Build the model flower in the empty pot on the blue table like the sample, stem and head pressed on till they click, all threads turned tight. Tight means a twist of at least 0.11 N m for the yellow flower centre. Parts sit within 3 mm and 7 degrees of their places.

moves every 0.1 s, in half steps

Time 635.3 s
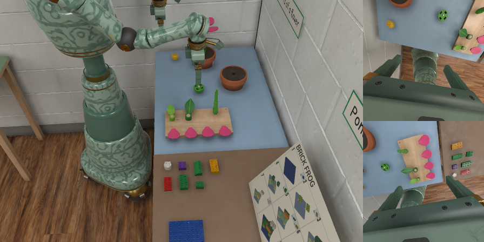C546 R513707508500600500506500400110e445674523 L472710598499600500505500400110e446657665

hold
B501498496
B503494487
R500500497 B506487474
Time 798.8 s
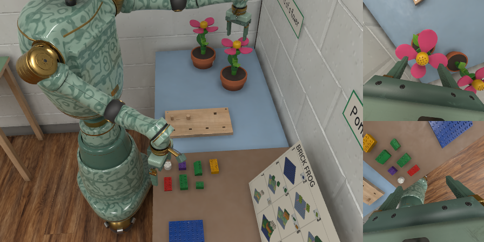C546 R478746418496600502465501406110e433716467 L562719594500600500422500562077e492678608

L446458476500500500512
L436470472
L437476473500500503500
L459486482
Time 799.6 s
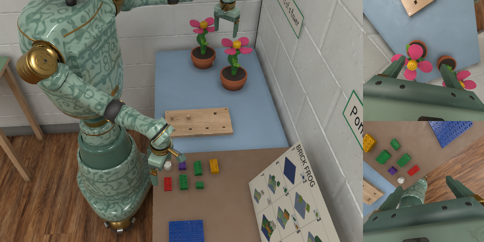C546 R478746418496600502465501406110e433716467 L548711588500600500422499562089e486676619

hold
hold
L500500500
hold
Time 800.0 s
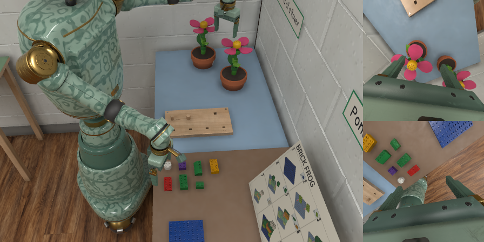C546 R478746418496600502465501406110e433716467 L548711588499600500422499562089e486676619

hold
hold
hold
hold
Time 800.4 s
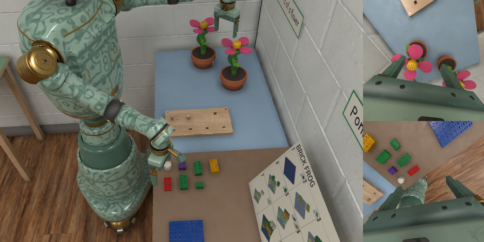C546 R478746418496600502465501406110e433716467 L548711588499600500422499562089e486676619

done
